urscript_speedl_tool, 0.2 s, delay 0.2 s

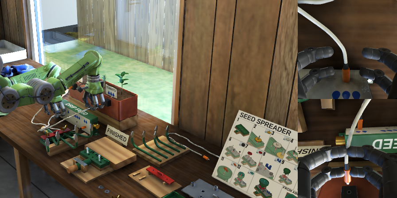R -249 844 1823, -1 100 0, -68 0 73, 0, tips 18 -7 130, 18 7 129, -18 10 128, -18 -11 128. L -476 954 1959, -1 100 -1, -69 0 72, 41, tips 18 29 130, 18 -29 130, -18 -29 130, -18 28 130. Base. Camera 1798, 1 40 92, 100 -2 0

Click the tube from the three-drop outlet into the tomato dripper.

speedl(in_tool([0.000, 0.000, 0.000, 0.00, 0.00, 0.00]), a=5) # right
rq_move(255) # right
set_thumb([0.000, 0.000, 0.000]) # right
set_index([0.000, 0.000, 0.000]) # right
set_middle([0.000, 0.000, 0.000]) # right
set_ring([0.000, 0.000, 0.000]) # right
speedl(in_tool([-0.003, -0.001, -0.129, 0.00, 0.00, 0.00]), a=5) # left
rq_move(171) # left
set_thumb([0.000, 0.000, 0.000]) # left
set_index([0.000, 0.000, 0.000]) # left
set_middle([0.000, 0.000, 0.000]) # left
set_ring([0.000, 0.000, 0.000]) # left
set_base([0.000, 0.000, 0.00])
